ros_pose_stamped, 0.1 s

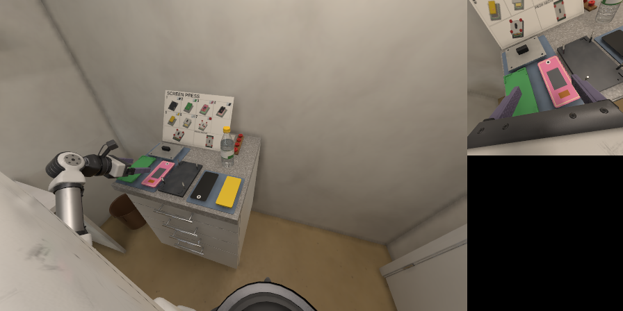R 483 617 102, 77 1 -64, -1 -100 -3, 100. Base. Camera 245 39 554, 68 36 -64, 46 -89 0
pose: {position: {x: 0.4827, y: 0.6169, z: 0.1020}, orientation: {x: -0.905, y: 0.012, z: -0.425, w: 0.010}}
gripper: {position: 0.1000}
base: {forward: 0.0000, left: 0.0000, turn_left: 0.000}

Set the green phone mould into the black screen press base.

pose: {position: {x: 0.4791, y: 0.6704, z: 0.0969}, orientation: {x: -0.901, y: -0.056, z: -0.428, w: 0.034}}
base: {forward: -0.0001, left: 0.0000, turn_left: 0.000}
